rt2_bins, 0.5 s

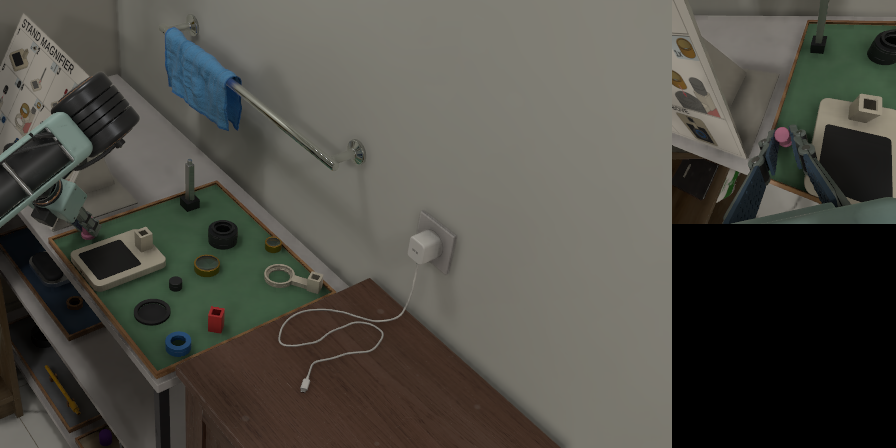R 503 330 782, 52 23 -82, 41 -91 0, 20. Base. Camera -187 -983 1933, 58 54 -61, 73 -68 9

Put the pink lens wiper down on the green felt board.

0 128 128 130 128 128 128 193 128 128 128
